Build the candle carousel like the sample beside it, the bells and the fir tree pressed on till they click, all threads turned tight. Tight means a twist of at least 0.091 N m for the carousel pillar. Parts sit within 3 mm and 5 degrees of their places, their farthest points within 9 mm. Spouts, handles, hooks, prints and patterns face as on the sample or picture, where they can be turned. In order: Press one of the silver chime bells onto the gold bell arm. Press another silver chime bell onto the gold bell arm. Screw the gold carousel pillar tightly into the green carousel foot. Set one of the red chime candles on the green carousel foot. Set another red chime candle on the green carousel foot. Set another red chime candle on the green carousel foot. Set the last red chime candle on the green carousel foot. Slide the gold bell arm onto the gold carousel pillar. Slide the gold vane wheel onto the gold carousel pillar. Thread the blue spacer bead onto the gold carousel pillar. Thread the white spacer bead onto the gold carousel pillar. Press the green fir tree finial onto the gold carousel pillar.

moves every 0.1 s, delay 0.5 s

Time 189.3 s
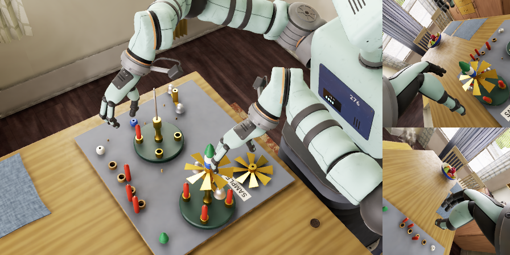C550 R465677404500600500416500445029t512519605i521561605m506560605e502657486 L524694390500600499587500549080t513510603i518411604m503410605e581654336

R501551495500508500500
R501550496500507500500
R501550497500506500500
R501549498499505500500e499523491
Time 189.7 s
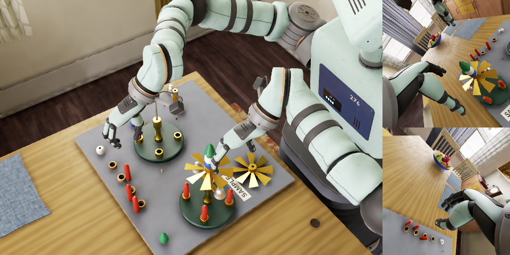C550 R466690398500600500406500465029t512519605i521561605m506560605e501660479 L524694390500600499587500549080t513510603i518411604m503410605e581654336

R500546499499504501500
R501535500500502501500
R501523501500501500500
R502510500
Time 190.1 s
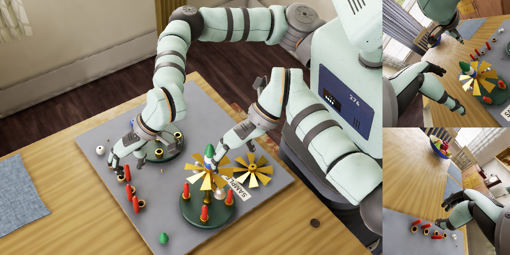C550 R466714395500600500403500478029t512519605i521561605m506560605e500670475 L524694390500600499587500549080t513510603i518411604m503410605e581654336

R502501500
R501498501
hold
hold
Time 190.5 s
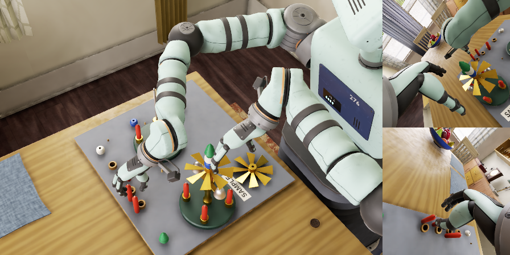C550 R465734395500600500401500484029t512519605i521561605m506560605e499679473 L524694390500600499587500549080t513510603i518411604m503410605e581654336

hold
R501498501
hold
R501498501
hold
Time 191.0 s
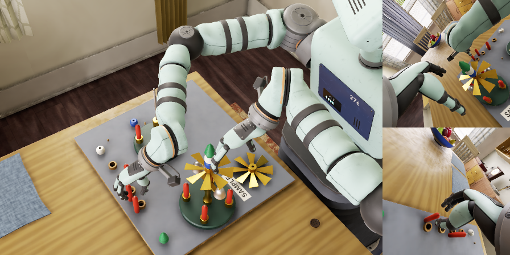C550 R465737395500600500401500484029t512519605i521561605m506560605e499681473 L524694390500600499587500549080t513510603i518411604m503410605e581654336

hold
R501505500t500503500i499497500m500497500
R500512500t500506500i499495500m500494500
R500515500
R501515500t500505500i500495500m500494500
R502511500t500504500i500495500m500494500
R502505501t500504500i500495500m500494500
R501501501t500504500i500495500m500494500
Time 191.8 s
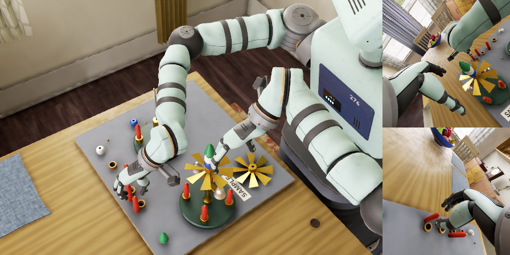C550 R465738395500600500401500484028t512519605i520560605m506559605e499682473 L524694390500600499587500549080t513510603i518411604m503410605e581654336

Rt500505500i500495500m500494500
Rt500500499i500495500
Rt500504498i500499499m499498498
Rt501509497i499498498m499497497
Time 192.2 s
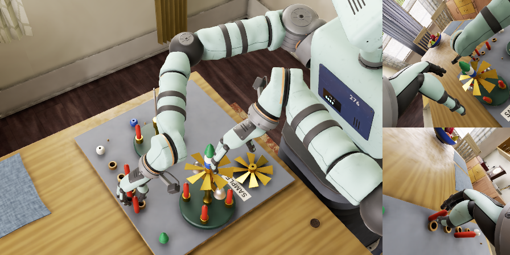C550 R465745394500600500401500484015t513525605i520554605m506552606e500686472 L524694390500600500587500549080t513510603i518411604m503410605e581654336

Rt501512497i499498499
R501496501i499496499
R501488501500501500500t501508498i499494498
R502479503t500507498m500497499
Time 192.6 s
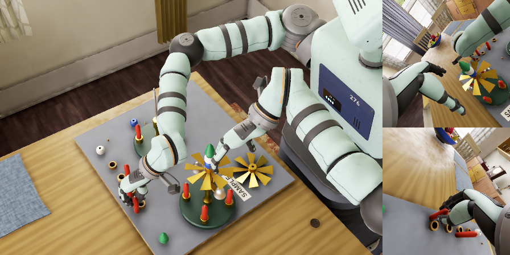C550 R465745395500600500401500484008t513527605i520549606m506547606e500686472 L524694390500600499587500549080t513510603i518411604m503410605e581654336

R505472513500504500500
R508469527500507500500
R512477540500509500500
R514488550501510500500
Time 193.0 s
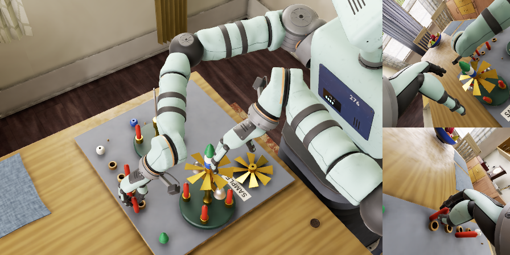C550 R465745395500600500401500484006t513530604i520551606m505546605e500686472 L524694390500600500587500549080t513510603i518411604m503410605e581654336

R516493553501511500500e500483538
R517494553501511499500
R517496551501512499500
R516498548501511499500
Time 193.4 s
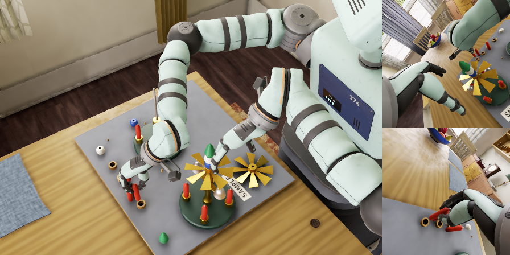C550 R467735400500600499401500490006t513530604i520550605m505546605e498679478 L524694390500600500587500548080t513510603i518411604m503410605e581654336

R511505534501508499500
R506512518501506500500
R503509507
hold
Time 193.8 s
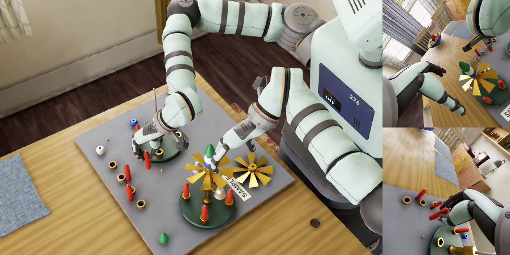C550 R473731423499600499400499505006t513530604i520550605m505546605e499672496 L524694390500600500587500549080t513510603i518411604m503410605e581654336

hold
hold
hold
hold
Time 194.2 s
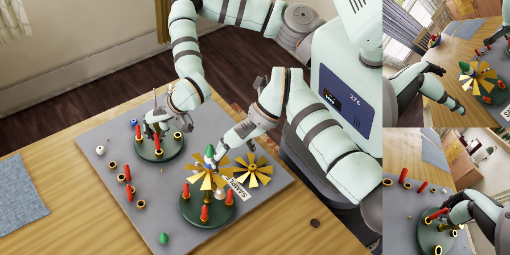C550 R478734438499600500402500518006t513530604i520550605m505546605e500670506 L524694391500600499587500549080t513510603i518411604m503410605e581654336

R503501500499500501500
R504504500499500503500
R503505501499500503500i499493498m500498500
R502505500
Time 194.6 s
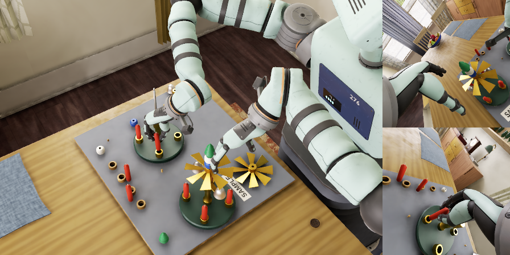C550 R478734438500600500402500519006t513530604i520550605m505546605e500670506 L524694390500600499587500549080t513510603i518411604m503410605e581654336

R501505500
R501504500
hold
R501502500
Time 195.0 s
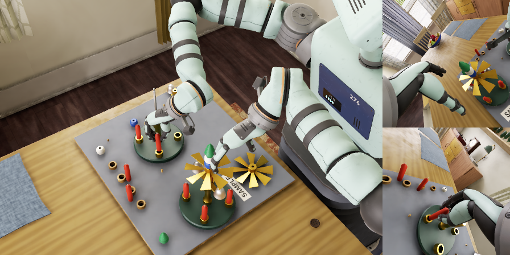C550 R479736438498600499402498519006t513530604i520550605m505546605e500671506 L524694390500600499587500549080t513510603i518411604m503410605e581654336

hold
hold
R501498500502500501500
R501495499504500501500
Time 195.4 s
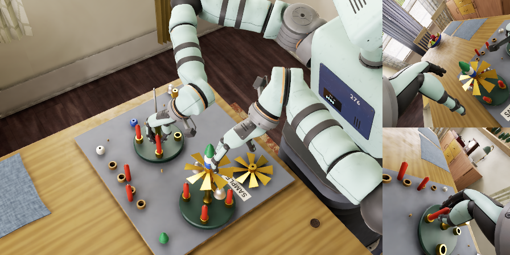C550 R479738438496600499402497519005t512530604i520550605m505545605e500672506 L524694391500600499587500549080t513510603i518411604m503410605e581654336

R501495499503500501500t503508497m500499499
Ri498492497m500498499
R502497500
hold
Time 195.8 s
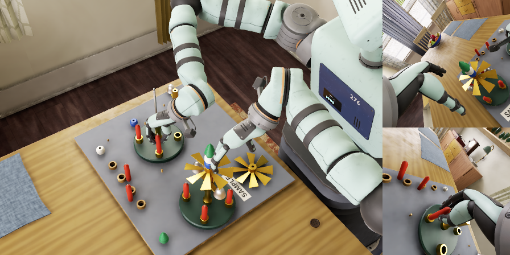C550 R479738438496600499402497519005t511530604i520550605m505545605e500673506 L524694390500600499587500549080t513510603i518411604m503410605e581654336

hold
hold
R501499500499500502500
R502500501499500503500
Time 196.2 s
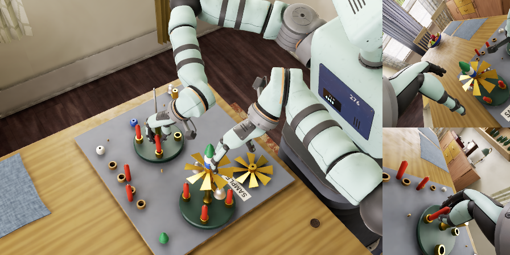C550 R479737438495600503402495519005t512530604i520550605m505545605e500672504 L524694390500600499587500549080t513510603i518411604m503410605e581654336

R502500501499500502500
hold
R501500500
R501502500
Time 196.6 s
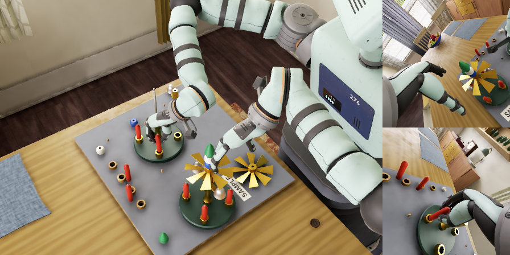C550 R479737438495600502402495519005t512530604i520550605m505544605e500672504 L524694390500600499587500549080t513510603i518411604m503410605e581654336

R501503500
R502503500
hold
R501501500
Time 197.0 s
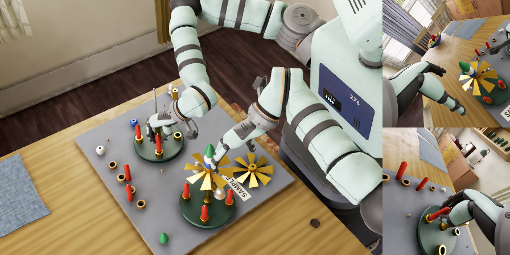C550 R479738438492600501402492519005t512530604i520550605m505544605e500672505 L524694390500600499587500549080t513510603i518411604m503410605e581654336

Rt503509498m501500500
hold
R501502500t502507498i499494498
R501506500t501502499i500498499m499500500
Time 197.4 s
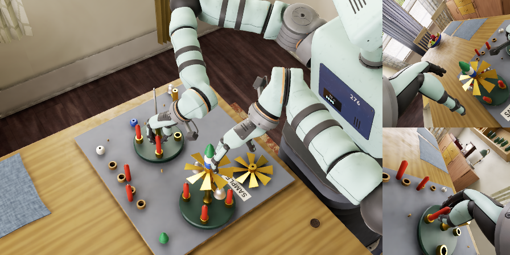C550 R479739438492600501402492519004t512530604i520550605m505544605e500673504 L524694390500600499587500549080t513510603i518411604m503410605e581654336

R501511500t500499500i500501500m499500500
R501508500t500498500m500501500
R501499500t500498500i499502500m500502500
R500482499499500496500t500498500i500502500m500503500
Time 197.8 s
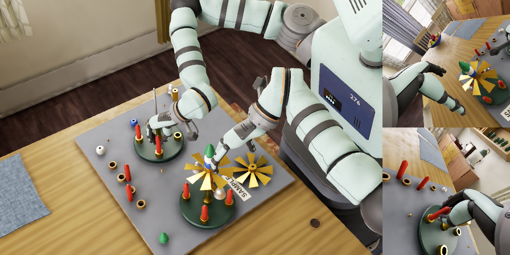C550 R479739438492600501402492519005t512530604i520550605m506544605e500673504 L524694390500600499587500549080t513510603i518411604m503410605e581654336

R499469499499500492500t500496500i500504500m500505500
R500472499i500502500
R501483499500500498500m500504500
Rt501500500m500505500
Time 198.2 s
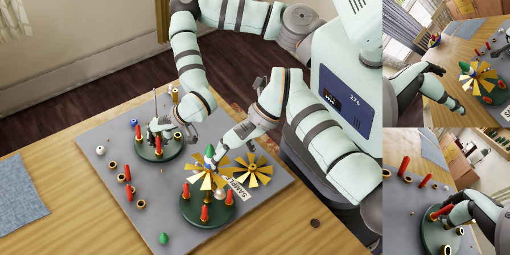C550 R479742438492600501402492519007t512528604i520551605m505545605e499675504 L524694390500600499587500549080t513510603i518411604m503410605e581654336

R501497500t501500500m500505500
hold
hold
R501499499t500502500i500498500m500498500
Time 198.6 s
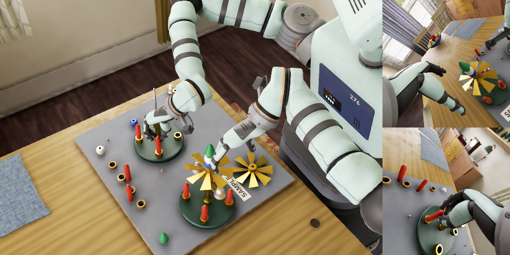C550 R479733438499600500402499519015t512525604i520555605m505549605e500670506 L524694391500600499587500549080t513510603i518411604m503410605e581654336

R501500497t500504500i500495500m500496500
R501500498
Rt500503500i500495500m500496500
R501499500t500503501i500495500m500496501
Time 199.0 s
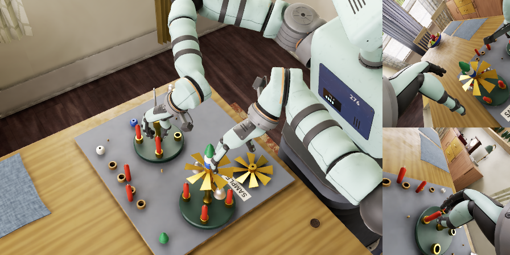C550 R478732438500600500402500519018t512524604i520555605m505555605e501669506 L524694390500600499587500549080t513510603i518411604m503410605e581654336

Ri500495500m500496500
R501499501t500504500i500495500m500495500
R501500501t500502500i500495500m500495500
R501502502t500500499i500499500m500495500
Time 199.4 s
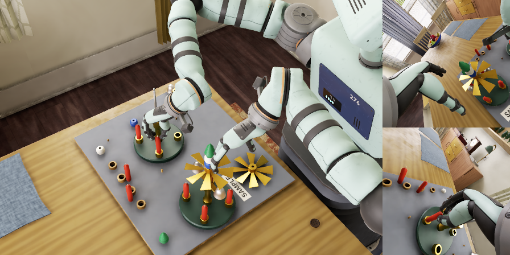C550 R478732437500600500402500519011t512528604i520550605m505551605e500669505 L524694390500600499587500549080t513510603i518411604m503410605e581654336

R500504502t500505499i499497499m500499499
R500506502t501510497i498496498m500498498
R501509501i499498498m500499498
R501510501i500499499
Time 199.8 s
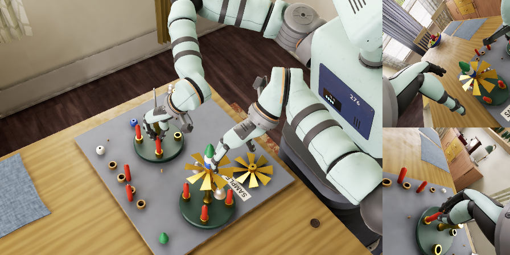C550 R478732437500600500402500519004t513530605i521545606m505546605e500669506 L524694390500600499587500549080t513510603i518411604m503410605e581654336

R501511501i500499499
R500513501t502509498i499498499
R500515501
R501516501
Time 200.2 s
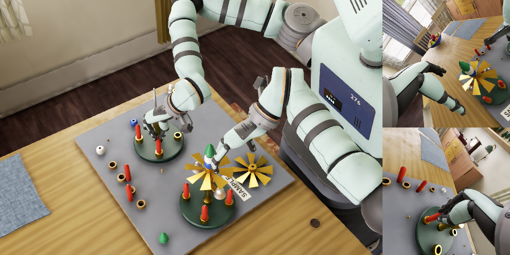C550 R478733438500600500402500519003t512529605i520543606m505546605e500670506 L524694390500600499587500549080t513510603i518411604m503410605e581654336

R501515502
R501513502
hold
hold
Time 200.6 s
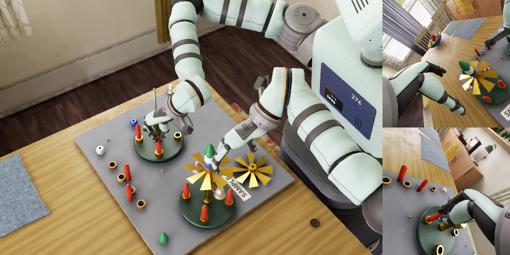C550 R478735438499600500402500519003t510529605i520543606m505546605e500671506 L525694390500600500587500549080t513510603i518411604m503410605e581654336

hold
R502504501t502505499i500499500m500498500
R503499501t500501500i500501500m500500501
R502498501t500499500m500501500
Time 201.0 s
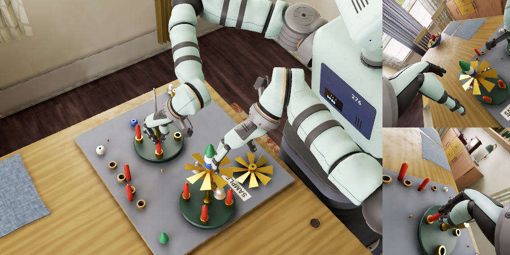C550 R478737438499600500402499519003t509529605i520542605m505547605e500672505 L525694390500600500587500549080t513510603i518411604m503410605e581654336

Rt500498500i500502500m500502499
R503498501t500497500i500503501m500503499
R502497501t501497500i500505501m500504500
R501491500t502492500i500514500m500508501
R499484497500501500500t503490499i500519497m500512500
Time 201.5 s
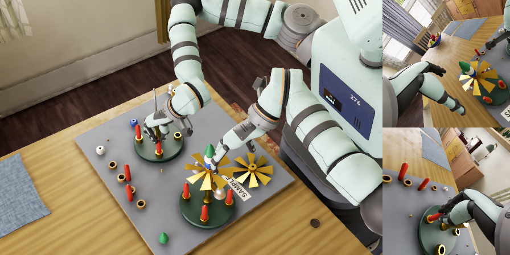C550 R478736438500600500402500519003t509529605i520543606m505547606e500672505 L524694390500600500587500549080t513510603i518411604m503410605e581654336

R493480486500502500500t502494500i500516499m500508500
R488482474500502500500t502497500i500508500
R484490464500504500500t501500500
R481498459500506501500i501499500
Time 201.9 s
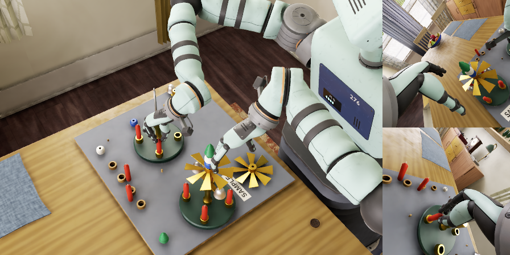C550 R478736438500600500402500519010t509525605i519545606m505551605e500672506 L524694390500600499587500549080t513510603i518411604m503410605e581654336

R480501457500508501500
R480503458500509501500
R482507461499506501500
R485511466499503501500
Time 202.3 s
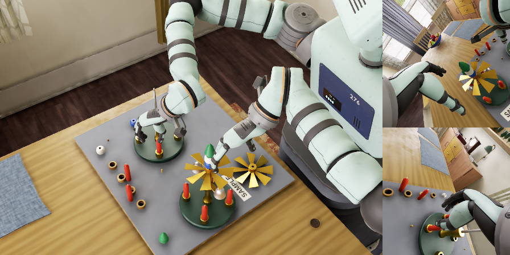C550 R474729430501600500402501522030t512518605i519561606m505560605e500669500 L524694391500600499587500549080t513510603i518411604m503410605e581654336

R490514479499502501500
R496515492
R500509499
hold
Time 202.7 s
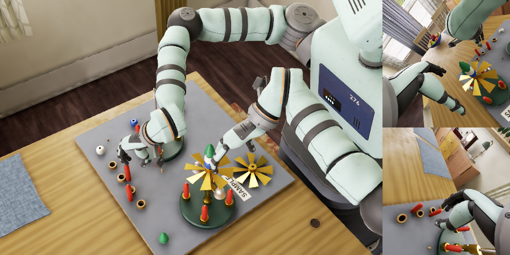C550 R464730411501600501406501534029t512518604i520560605m505560605e499672479 L524694390500600499587500549080t513510603i518411604m503410605e581653336

R501499501
hold
R501500500t500503500i500497500m500497500
R501505501t500505500i500494500m500495500
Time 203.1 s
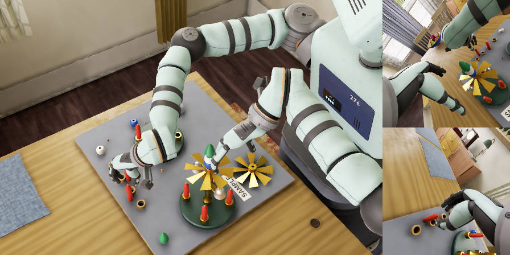C550 R460736403501600500407501536029t512518604i520560605m505560605e501678467 L524694390500600499587500549080t513510603i518411604m503410605e581653336

R501511501m500495500
R501515501t500504500i500494500m500495500
R501516501t500504500i500494500m500495500
R501511501t500504500i500494500m500495500
R502506500t500504500i500494500m500495500
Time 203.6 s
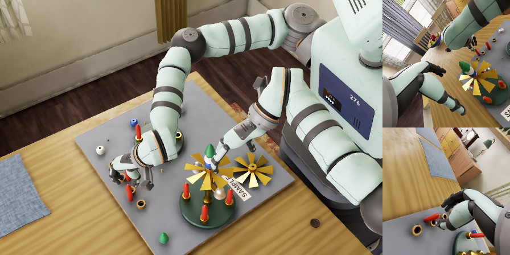C550 R460737403500600500407500536028t512519604i520560605m505559605e501679467 L524694390500600500587500549080t513510603i518411604m503410605e581653336

Rt500504500i500494500m500495500
R501499501i500493500m500495500
Ri499498499m500499499
Rt501507498i498497498m500498498
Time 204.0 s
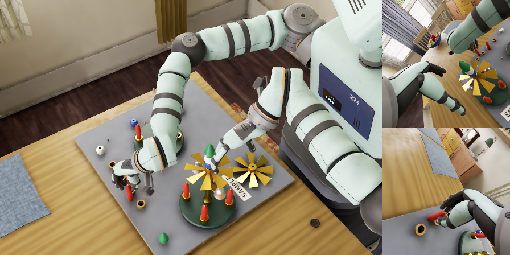C550 R460743403500600500407500536016t512524604i520552606m505553605e501682466 L524694390500600500587500549080t513510603i518411604m503410605e581653336

Rt501511496i498497497m499497497
Ri499496498
Rt501510497i499494498m500495498
hold
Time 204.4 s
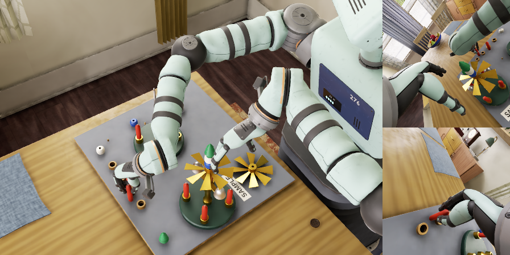C550 R460745403500600500407500536008t512526605i521547606m506548606e501683466 L524694390500600499587500549080t513510603i518411604m503410605e581653336

R501497500
R501490500
R502481501500499500500
R503471503500493500500
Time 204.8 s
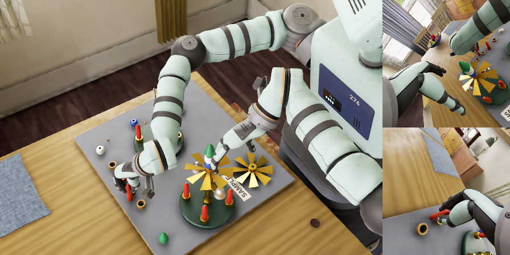C550 R460746403500600500407500536007t512528604i520547605m505548605e501684466 L524694390500600500587500549080t513510603i518411604m503410605e581654336

R505464506500487500500
R508465510500484500500
R511471514500484500500
R514479518500483500500
